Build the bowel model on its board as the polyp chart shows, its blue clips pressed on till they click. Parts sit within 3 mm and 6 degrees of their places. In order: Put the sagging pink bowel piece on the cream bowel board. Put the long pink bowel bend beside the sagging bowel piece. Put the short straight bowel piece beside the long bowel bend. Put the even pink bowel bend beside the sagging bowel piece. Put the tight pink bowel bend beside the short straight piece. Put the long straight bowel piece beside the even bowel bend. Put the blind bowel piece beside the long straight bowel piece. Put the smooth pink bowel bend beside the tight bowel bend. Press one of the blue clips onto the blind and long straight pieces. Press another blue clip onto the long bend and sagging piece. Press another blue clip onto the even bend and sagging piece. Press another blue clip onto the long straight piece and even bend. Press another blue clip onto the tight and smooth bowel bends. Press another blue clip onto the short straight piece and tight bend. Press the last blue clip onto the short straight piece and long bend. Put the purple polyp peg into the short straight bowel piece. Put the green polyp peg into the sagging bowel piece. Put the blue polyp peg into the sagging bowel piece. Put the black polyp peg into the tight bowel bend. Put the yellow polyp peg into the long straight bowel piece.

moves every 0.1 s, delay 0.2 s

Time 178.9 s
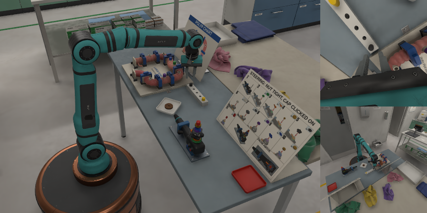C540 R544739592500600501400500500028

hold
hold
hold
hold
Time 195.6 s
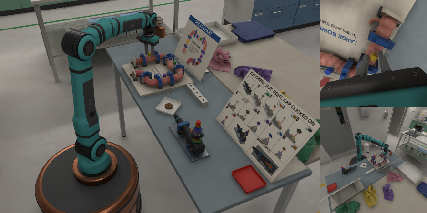C540 R485738658500600501413499549028

R486462478
R479459467
R476459461
R476462461
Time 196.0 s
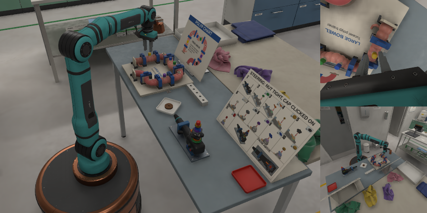C540 R482727654500600501413499549028

R478467465499500500500
R482477471
R486486478
R492493486
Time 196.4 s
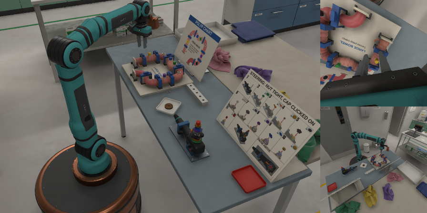C540 R474715641500600501413500549028

R496497493
hold
hold
hold
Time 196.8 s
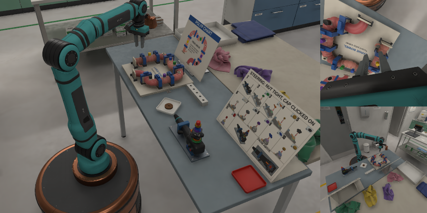C540 R472713637500600500413500549028

hold
hold
hold
hold
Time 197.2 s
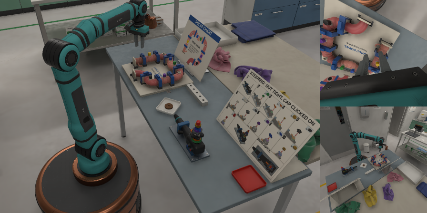C540 R472713637500600500413500549028

hold
hold
hold
hold
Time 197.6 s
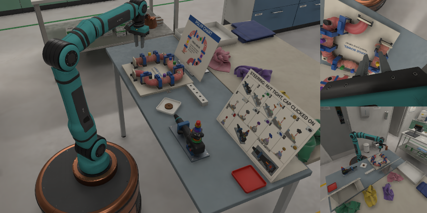C540 R472713637500600500413500549028

done
